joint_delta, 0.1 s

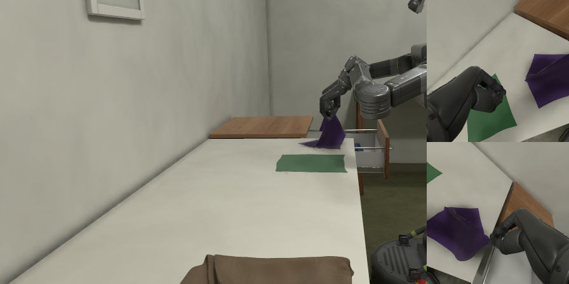R joints 80 39 -73 129 48 -99 81, 431 -105 927, 0 0 -100, 100 0 0, 0, tips 14 39 124, 24 45 124, 6 47 125, -11 43 56, -22 42 50. L joints 73 40 -65 130 46 -102 74, 431 121 928, 0 0 -100, -100 0 0, 0, tips 15 -45 121, 26 -51 126, 4 -50 125, -10 -42 60, -22 -40 54. Torso joints 243. Base. Camera 389 1890 1227, 29 -93 -21, -96 -28 -7

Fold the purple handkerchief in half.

Rt505533483i494486493m498483489r500500500l500500500 L500500500500500500500501t500500501i499500500m500499500r500500499l501499499 B500500500
